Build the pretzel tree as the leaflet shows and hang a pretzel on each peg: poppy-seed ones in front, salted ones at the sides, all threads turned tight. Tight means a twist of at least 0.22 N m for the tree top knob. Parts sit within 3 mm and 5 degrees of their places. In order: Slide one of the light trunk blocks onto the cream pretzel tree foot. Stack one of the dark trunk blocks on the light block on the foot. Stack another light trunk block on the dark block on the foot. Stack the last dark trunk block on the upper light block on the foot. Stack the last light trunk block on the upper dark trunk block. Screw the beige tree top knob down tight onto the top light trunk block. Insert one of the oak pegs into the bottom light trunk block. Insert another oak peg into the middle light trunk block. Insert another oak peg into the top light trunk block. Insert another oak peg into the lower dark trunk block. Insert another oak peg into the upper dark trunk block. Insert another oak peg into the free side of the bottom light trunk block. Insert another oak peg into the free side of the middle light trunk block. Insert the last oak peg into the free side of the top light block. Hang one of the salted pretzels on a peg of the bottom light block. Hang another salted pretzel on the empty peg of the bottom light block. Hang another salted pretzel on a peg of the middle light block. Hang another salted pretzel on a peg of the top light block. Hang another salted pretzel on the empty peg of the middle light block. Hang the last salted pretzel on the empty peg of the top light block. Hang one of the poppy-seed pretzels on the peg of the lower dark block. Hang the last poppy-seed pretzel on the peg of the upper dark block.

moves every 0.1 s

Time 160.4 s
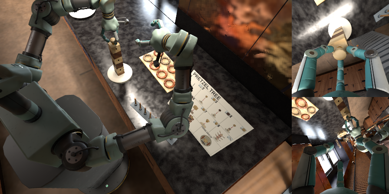C561 R505621392457550575438423516075t500472647i547527647m453527647e528645303 L452667440499600499567500426040t500527646i524485646m475486646e384615424

L498499499501442500500m500499500
L498499499501442500500t500501500m500499500
L499499499500446500500t500501500
L499499499500463500500
L499499499500482500500
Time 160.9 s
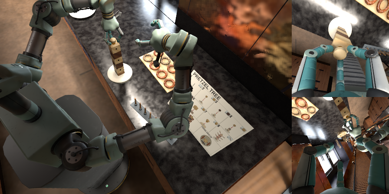C561 R505621392457550575438423516075t500472647i547527647m453527647e528645302 L452667441500600499600500500042t500529646i525485647m475486647e384617425

hold
Li501500500
hold
Lt500496500i497502500m504502500
Li496503500
L498499499500501500500t500496500i496503500m504502500
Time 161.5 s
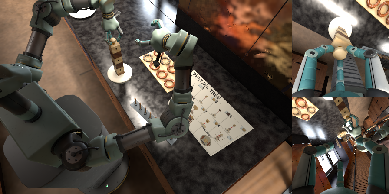C561 R505621392457550575438423516075t500472647i547527647m453527647e528645302 L452667441500600499600501504037t500526646i523486647m477487647e384617425

L499499499500502500500t500496500i496503500m504502500
Lt500497499i496503498m504502498
L499498498500503500500t500490495i486508493m514508493
L499499498500506500500t500484492i478513487m521513487
L499498498500514499500t500485493i479512489m520511489
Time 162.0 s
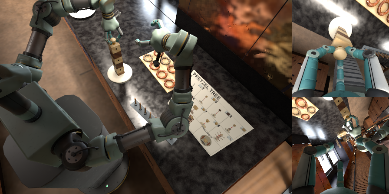C561 R505621392457550575438423516075t500472647i547527647m453527647e528645302 L452667441499600499600501500030t500522645i520488646m481489645e384617425

L499498499500522499500t500485493i479512488m520511489
L499498498500527500500t500483492i477515486m523512487
L499498498500529500500t500480490i476518484m528512484
L499498498500529500500t500478488i474520481m531512481
L499497498500528500500t500477488i473521480m532513480
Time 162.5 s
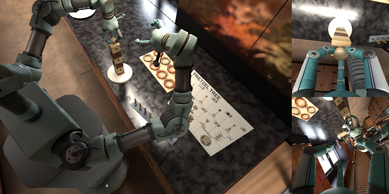C561 R505621392457550575438423516075t500472647i547527647m453527647e528645302 L452667441499600499592500461028t500522645i518487645m479491645e384616425

L499497498500522500500m532512480
L499497498500516500500
L499497498500511499500
L499497498501510499500
L499497498501510500500i474522480m533511480
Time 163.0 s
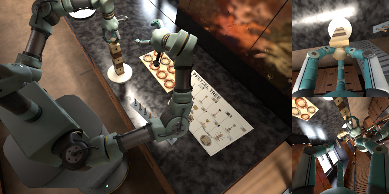C561 R505621392457550575438423516075t500472647i547527647m453527647e528645302 L452667441499600499579500439028t500522645i518487645m479491645e384615424

L499498498500510500500
L499498498500510500500
L499498498500510500500i475523480m533510480
L499499498500498500500
hold
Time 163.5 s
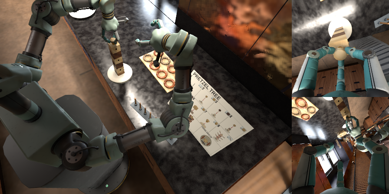C561 R505621392457550575438423516075t500472647i547527647m453527647e528645302 L452667441499600499572500430028t500522645i518487645m480491645e384615424

hold
hold
hold
L499499499500504500500t500476487i472523478m534512478
L499499499500506500500t500475486i470524476m536513476
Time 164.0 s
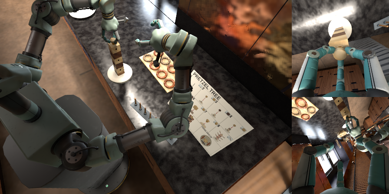C561 R505621392457550575438423516075t500472647i547527647m453527647e528645302 L452667441499600499574500432028t500522645i519488645m480490645e384615424

L499499499500508500500
L499499499500509500500i470525476
L499499499500509500500
L499499499500509500500
L499499499500507500500
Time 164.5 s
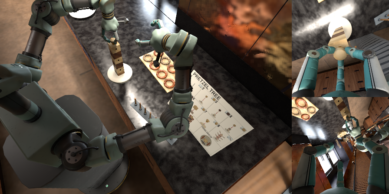C561 R505621392457550575438423516075t500472647i547527647m453527647e528645302 L452667441499600499565500424028t500522645i519488645m480490645e384615424

L499499499500506500500m537512476
hold
L499499499500504500500
L499499499500504500500
L499499499500504500500
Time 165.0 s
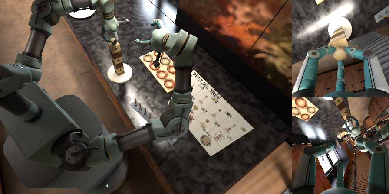C561 R505621392457550575438423516075t500472647i547527647m453527647e528645303 L452667441499600499561500421028t500522645i519488645m481490645e384615424

L499499499500504500500i471526475m537511475
hold
L499498499500504499500
hold
L499499499500504500500
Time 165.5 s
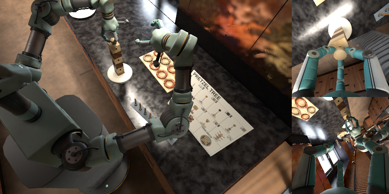C561 R505621392457550575438423516075t500472647i547527647m453527647e528645303 L452667441499600499558500418028t500522645i519488645m481490645e384615424

L500499499500504500500
L499499499500500500500
Lm538510475
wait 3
Li470524476m536512476
Lt500488495i485512492m518507492
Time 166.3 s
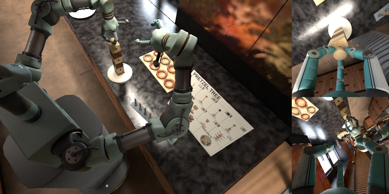C561 R505621392457550575438423516075t500472647i547527647m453527647e528645303 L452667441499600499558500419028t500522645i519488645m481490645e384615424

L499499499500500500500t500501500i500500501m501500500
Lt500502500i501500500m499499500
Lt500502500i502499500m499498500
Lt500503500i503499500m498498500
Lt500503500i503499500m498498500
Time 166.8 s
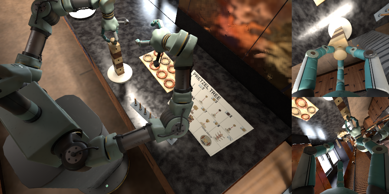C561 R506621392457550575438423516075t500472647i547527647m453527647e528645303 L452667441499600499558500419035t500525645i522486646m478488646e384615424

Lt500502500
R499500498t500505500i497498500m503498500 L498498499i502499500m498498500
R500506493499497497500t500506500i490494500m510494500 L498494498t500502500i502499500m498498500
R501514487498493494500t500506500i490494500m510494500 L499489499t500503501i502499500m497498500
R503524480496489490500i490494500m510494500 L499483500501501498500
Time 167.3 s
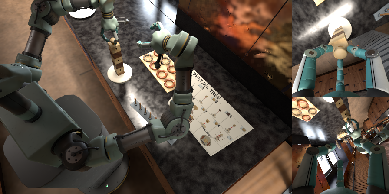C561 R506624390457553573435426515060t500477647i540523647m461522647e529645301 L452666441499600499558500419042t500529646i525485646m475486646e384614424

R504532475495485488500i489494500m511494500 L498480503501502496500t500502501m499499501
R504542471493482485500i489494500m511494500 L495478507502504492500i501500500
R503549468492479482500i489494500m511494500 L493479511503505489500
R502555468492477480500i489494500m511494500 L491481513505506487500
R500558468492475479500t500503499i496498499m504498499 L491485514505506486500
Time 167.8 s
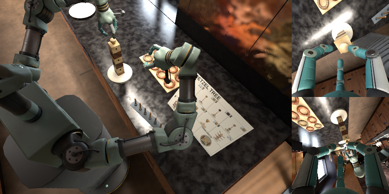C561 R508644377453570554416445499035t500479647i524514647m476514647e531648291 L451657445511599503553496415045t500530647i526485646m474485647e377612424

R499561470491475479500t500512495i487492494m514492494 L492489514505506487500
R498562471491475479500t500501499i497498499m503498499 L493493512504506489500
R498563472491476479500t500505497i490494496m510494496 L496496507503504493500
R498563473491476480500t500493503i502501503m498501503 L498498502
R499562473491476480500
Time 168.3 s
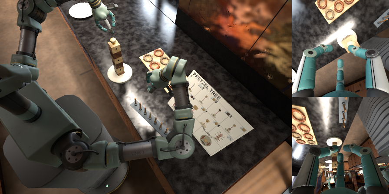C561 R508674363464590527409473470016t500485644i514508644m486508644e533651284 L449654450526596507546494411045t500531647i526485646m474485647e367615427

R499561475491476480500
R499560476492477480500
R498559479492478481500t500499500m499501500
R498553481493480483500
R498545485494483485500
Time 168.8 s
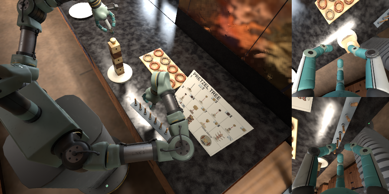C561 R509702352488599505420493440026t500479647i518510647m482510647e533655282 L449654449526596507546494411045t500531647i526485646m474485647e367615427

R499534488496487488500
R499526491497490491500
R499515494
hold
hold
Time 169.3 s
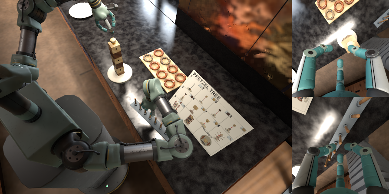C561 R509714349500600500429500430026t500479647i518510647m482511647e533658282 L449654449526596507546494411045t500531647i526485646m474485647e367615427

R499498499500500500500
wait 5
R500499499
R501499499
hold
hold
hold
R499505499
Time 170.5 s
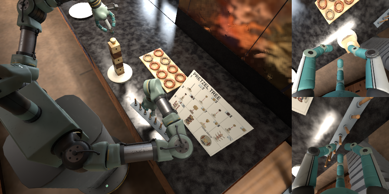C561 R510714349500600500429500430026t500479647i518510647m482511647e533658282 L449654449526596507546494411045t500531647i526485646m474485647e367615427

R499511499500500499500
R499517499
R499518499
R499518499
R499516499
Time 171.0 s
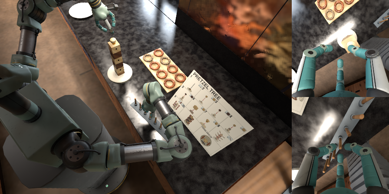C561 R510721349500600500429500430026t500479647i518510647m482511647e533662282 L449654449526596507546494411045t500531647i526485646m474485647e367615427

R499512499
R499508499
R499504499
hold
hold
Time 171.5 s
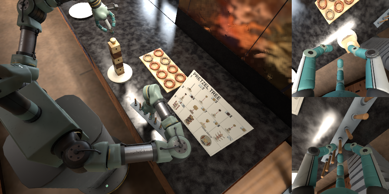C561 R510725349500600500429500430026t500479647i518510647m482511647e533664282 L449654449526596507546494411045t500531647i526485646m474485647e367615427

hold
Rt500505500i496498500m504498500
hold
Rt500506500i495497500m504497500
Rt500506500i495497500m504497500
Rt500505500i495497500m504497500
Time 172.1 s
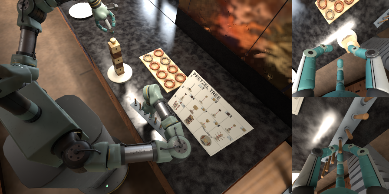C561 R510725349500600500429500430012t500487647i512507647m487507647e533664282 L449654449526596507546494411045t500531647i526485646m474485647e367615427

Rt500503498i496498498m503498498
Rt500509496i488493494m512494494
Rt500502499i498499499m502499499
Rt500505498i494497497m506497497
Rt500509496i488493493m512493494
Rt500511495i486492492m514492492
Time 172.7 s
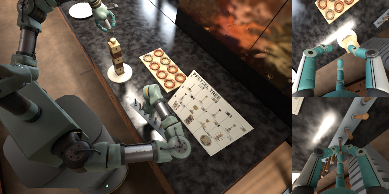C561 R510725349500600500429500430005t500490646i509505646m490506646e533664282 L449654449526596507546494411045t500531647i526485646m474485647e367615427

Rt500509495i487493492
Rt500507496i489495494m511494494
R499496499t500506497i491495495m509495495
R499493499i492496496m508496496
R499490499t500505498
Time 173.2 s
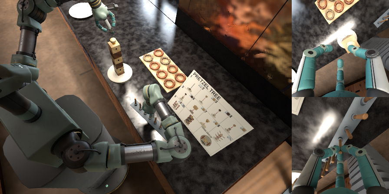C561 R510724349500600500429500430005t500490646i509505646m490505646e533664282 L449654449526596507546494411045t500531647i526485646m474485647e367615427

R499488499
R499484499i492497496
R500481499t500505498i493497497m507497497
R500480500t500504498i494498497m506497497
R499480500
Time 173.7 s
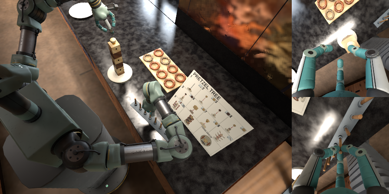C561 R510717348500600500429500430006t500490646i509505646m489506646e533660282 L449654449526596507546494411045t500531647i526485646m474485647e367615427

R500481505503499500500t500503499i495498498m505498498
R500482510506498499500t500502499i496498498m504498498
R498485518511497499500
R493488526516496499500t500502499i497499498m503499498
R487494535521494500500t500501499m503499499
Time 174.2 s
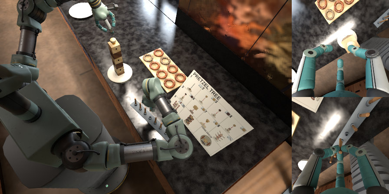C561 R509710355501599512431510428007t500490646i510506646m489506646e533658282 L449654449526596507546494411045t500531647i526485646m474485647e367615427

R482498543526492500500i497499499
R475504549528491502500t500503499i496498498m505497498
R469507552530490503500t500505498i493497497m507496496
R464509553530489505500
R462510553530488506500t500504498i494497497m506497497
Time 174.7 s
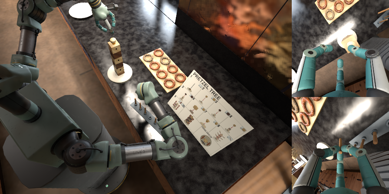C561 R497712379493585552441538429006t500490646i509505646m489506646e531674285 L449654449526596507546494411045t500531647i526485646m474485647e367615427

R461511552529487508500t500503498i495498497m505498497
R461513551529486509500i496499498m504498498
R462514550528485510500t500502499
R463515547526485510500t500504498i493497497m507496496
R466514541522485509500t500506497i492496495m509495495
